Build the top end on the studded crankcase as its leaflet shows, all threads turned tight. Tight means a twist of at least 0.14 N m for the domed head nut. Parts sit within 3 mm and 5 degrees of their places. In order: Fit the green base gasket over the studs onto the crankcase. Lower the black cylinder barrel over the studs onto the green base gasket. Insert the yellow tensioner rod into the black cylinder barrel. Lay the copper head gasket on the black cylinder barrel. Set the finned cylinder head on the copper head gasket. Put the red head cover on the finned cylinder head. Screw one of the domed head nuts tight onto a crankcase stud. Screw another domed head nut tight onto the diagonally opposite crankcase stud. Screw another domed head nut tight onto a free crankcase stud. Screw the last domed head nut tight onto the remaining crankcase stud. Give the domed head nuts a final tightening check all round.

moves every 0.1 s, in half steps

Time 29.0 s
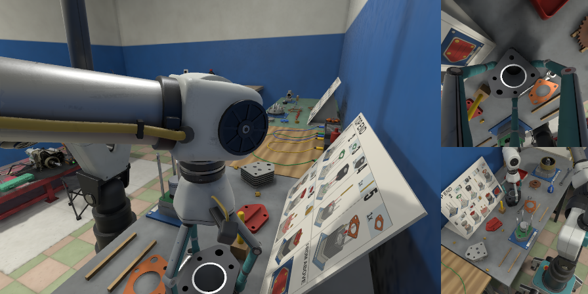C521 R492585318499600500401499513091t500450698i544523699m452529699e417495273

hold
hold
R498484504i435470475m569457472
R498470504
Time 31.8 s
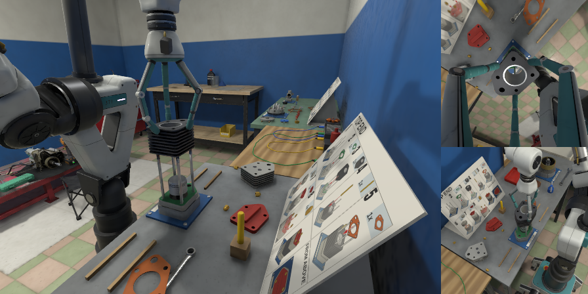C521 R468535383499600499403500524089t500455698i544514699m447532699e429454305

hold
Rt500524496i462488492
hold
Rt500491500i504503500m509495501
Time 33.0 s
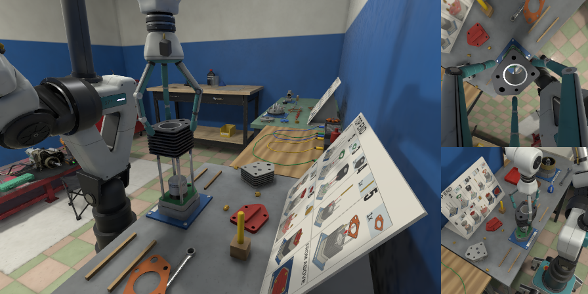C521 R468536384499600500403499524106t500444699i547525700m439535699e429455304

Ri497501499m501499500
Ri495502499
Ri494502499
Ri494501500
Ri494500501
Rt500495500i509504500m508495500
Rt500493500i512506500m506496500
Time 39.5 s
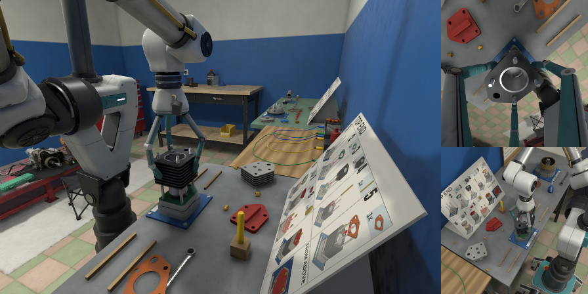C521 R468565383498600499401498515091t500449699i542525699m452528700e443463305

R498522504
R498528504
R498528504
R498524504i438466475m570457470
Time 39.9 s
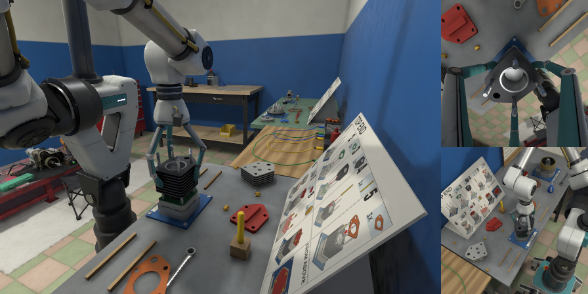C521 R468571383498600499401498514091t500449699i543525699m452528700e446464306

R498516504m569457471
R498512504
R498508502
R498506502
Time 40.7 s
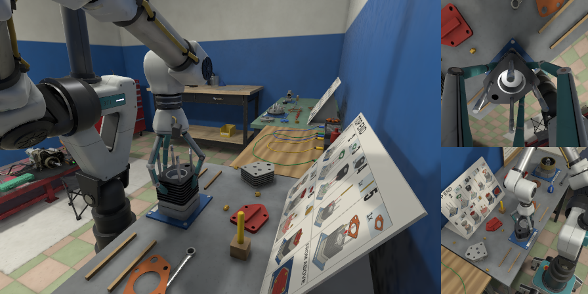C521 R467575381498600499401498515072t500454698i535514698m477537696e448466306

Rt500529495i470489492m518466494
Rt500520498i480495497m507472498
Rt500512500i490501500m497477501
Rt500509500i494503500m493480501
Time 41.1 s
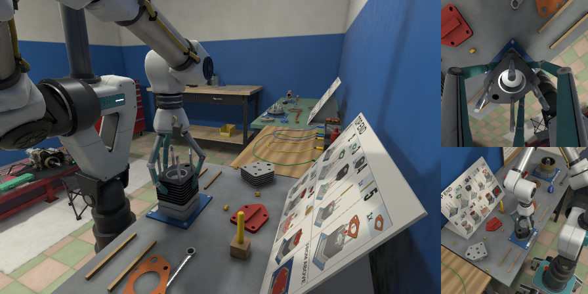C521 R467575382498600498401498515074t500452698i536515698m476537697e448466307

Rt500507500i497504500m490483501
Rt500505500i499503500m491486501
Rt500504500i500502500m493490501
Rt500503500i498499500m500494500
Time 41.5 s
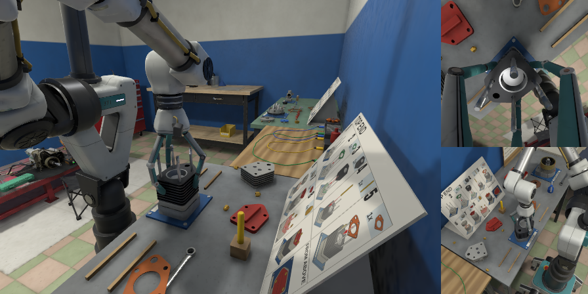C521 R468576383498600499401498515085t500450699i541521699m462532699e449466307

Rt500502500i497499500m506499500
Rt500501500i497498500m506502499
Rt500499500i498499500m504501500
Rt500499500i498500500m502500500
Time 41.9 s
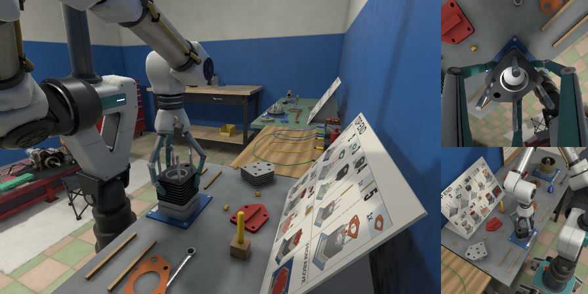C521 R468576383498600499401498515087t500448699i544521699m465536698e449466307

Rt500499500i499500500m499500500
Rt500497500i502503500m494500500
Rt500499500i502504500m491495500
Rm491493501
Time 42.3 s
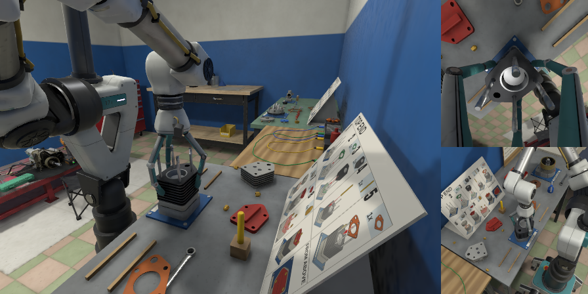C521 R468576383498600499401498514094t500445699i546524699m461536698e448466307

Rm494492501
Ri500501501m496494501
hold
R500500502m500496500
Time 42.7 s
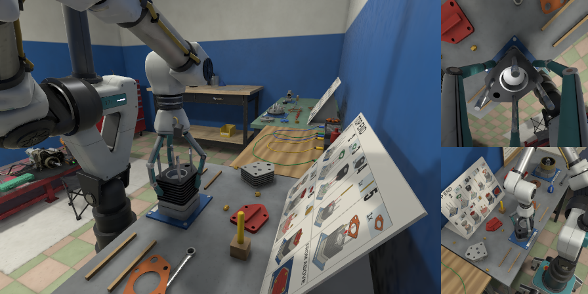C521 R468576383498600499401498514097t500445699i547526699m453531699e448466306

hold
R500496502i500501500
R500478502
R500454502
R500422504
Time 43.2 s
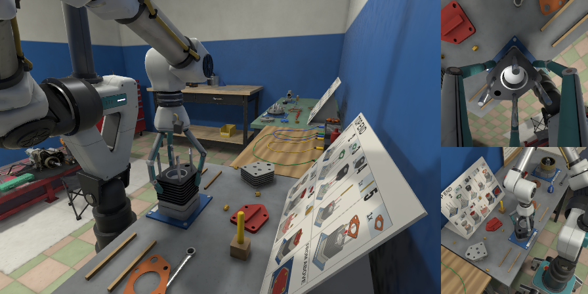C521 R468573383498600499401499515097t500445699i546527700m451529699e447465306

R498400504500500498500e446472483
R498388502e439468485
R498390504
R500408504
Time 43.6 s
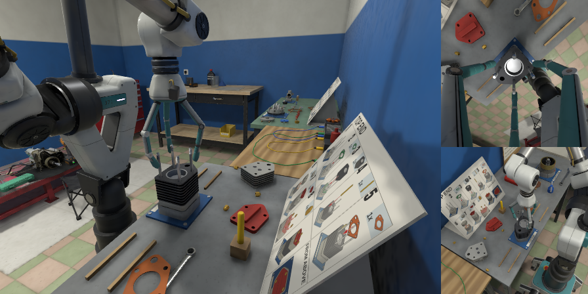C521 R468554383500600499401500515095t500445699i546527700m453527699e437460304

R500432504
R500460502
hold
hold
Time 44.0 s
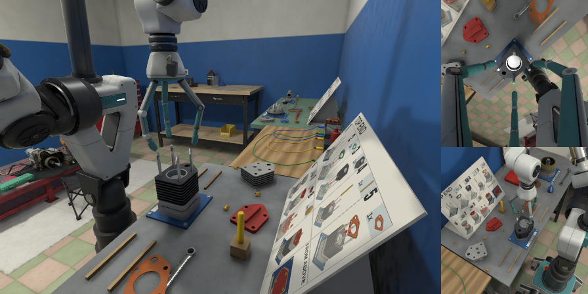C521 R468545383499600499401499515095t500445699i546527700m453527699e434458304

R500498504
hold
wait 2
R509490495t500506500i496497499m505497500
R518484486500498500500t500512500i491494499m510494500
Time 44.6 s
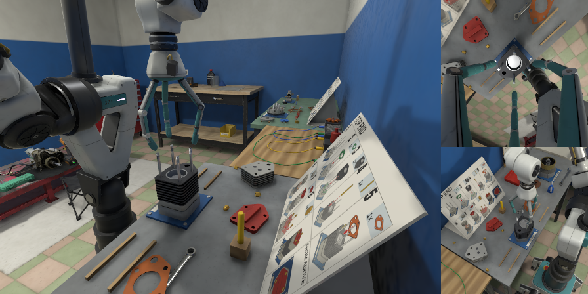C521 R468545383499600499401499514093t500447699i546527700m454527699e434458303

R538484468500494500500t500513501i490494500m510494500
R554492450500490500500t500512500i489494500m510494500e494528467
R566498440500490500500t500512500i490494500m510494500
R568502436500488500500t500512500i490494500m510494500
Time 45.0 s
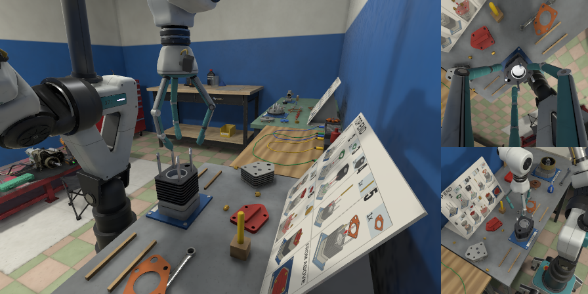C521 R476543377499600500401499510066t500461699i534520699m465520699e433462299

R568508438498488498500t500512500i490494500m510494500
R568516440498488498500t500512500i490494500m510494500
R566528442498488498500t500505500i491495500m509495500e509536477
R561540445498488500500t500504500i496498500m504498500e513536479
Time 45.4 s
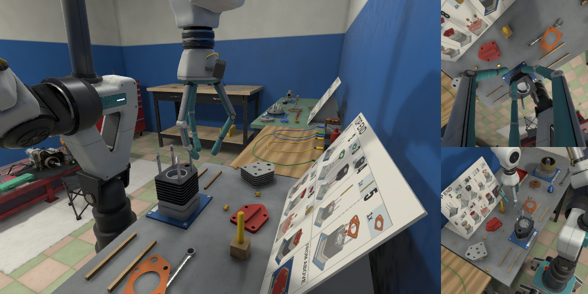C521 R490546363499600500400499502033t500478699i520512699m480512699e435469294

R559550447498488500500t500504499i496498499m504497499e515538480
R556554450500490500500t500516496i483490494m517490494e517540480
R554554450500490498500t500503499i495497499m505497499
R552552452500490498500t500496502i503502502m497502502
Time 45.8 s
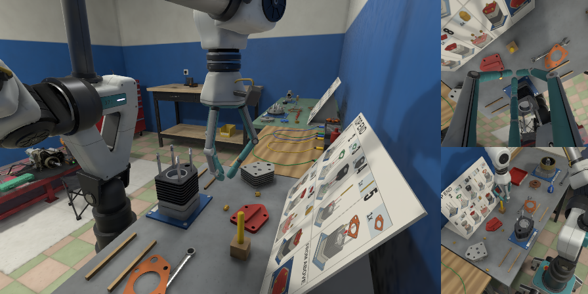C521 R499555354499600500400499496010t500488697i510506696m490505696e438476291

R545544459498490498500t500491503i510506504
R534534470498492500500
R518518484m498501500
R507506495
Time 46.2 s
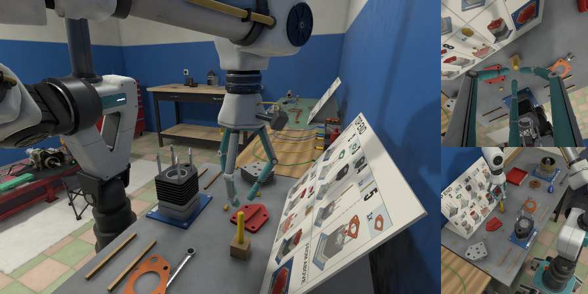C521 R508563346499600500401499490027t500480700i517510700m483510700e441481290

hold
hold
R500498504
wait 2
R499510496
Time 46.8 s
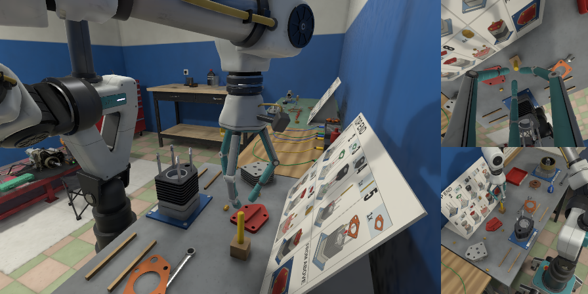C521 R508563346499600499401499490027t500480700i517510700m482510699e441481290

R497524490
R497536488
R499536492
R498534498
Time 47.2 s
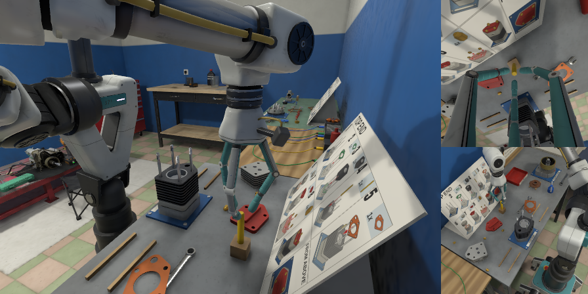C521 R508569344499600500401499490027t500480700i517510700m482510699e441484288

R498530500
R498520502
R500508502500500498500
hold
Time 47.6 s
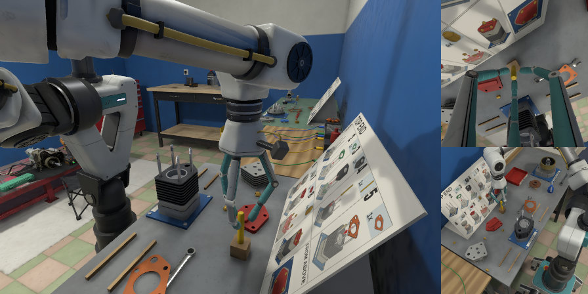C521 R508573344499600500401499490027t500480700i517510700m482510699e442486287

hold
Rt500503500i498499500m502499500
Rt500505500i496497500m504498500
Rt500506500i496497500
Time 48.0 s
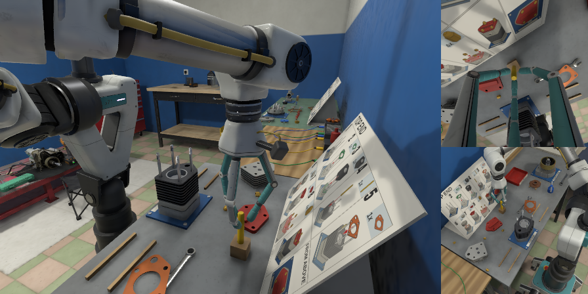C521 R508573344500600500401500490021t500484700i515508700m485509699e441486287

Rt500506500i496497500m504498500
Rt500505500i495498500m504498500
Rt500505500i495498500m504498500
Rt500502500i495498500m500499500
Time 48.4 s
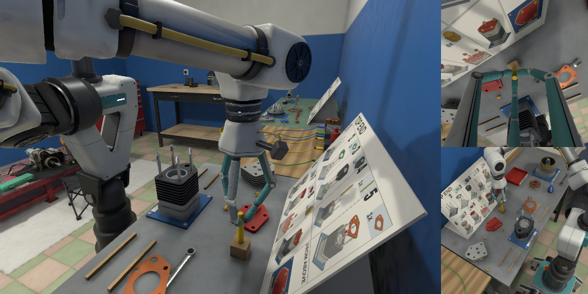C521 R508573344500600500401500490012t500489700i510506700m488508700e441486287

Rt500500499i496497500
Rt500505498i496497498m505496498
Rt500511496i490494495m514492495
Rt500514495i487493494m518491493
